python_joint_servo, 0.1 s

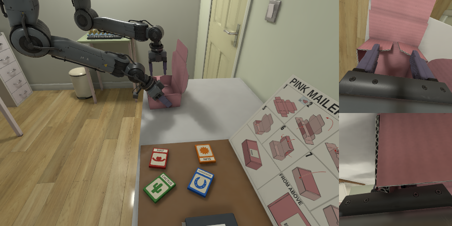R joints -19 -8 -18 83 23 -24 -9, 395 -112 29, 64 -3 -77, -1 100 -5, 22. L joints -5 2 -19 92 -2 -86 -68, 380 124 84, 1 -1 -100, 100 3 1, 67. Torso joints 726. Base. Camera 268 -838 495, 15 80 -58, 98 -18 0
right.servo_j([-0.331, -0.137, -0.307, 1.440, 0.396, -0.417, -0.158])
right.gripper.move(0.022)
left.servo_j([-0.091, 0.028, -0.330, 1.598, -0.029, -1.493, -1.183])
left.gripper.move(0.067)
torso.move(0.726)
base.move(0.000, 0.000, 0.000)

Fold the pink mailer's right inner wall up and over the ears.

right.servo_j([-0.341, -0.133, -0.306, 1.437, 0.383, -0.362, -0.134])
left.servo_j([-0.177, 0.023, -0.267, 1.730, -0.015, -1.485, -1.166])
left.gripper.move(0.060)
torso.move(0.725)
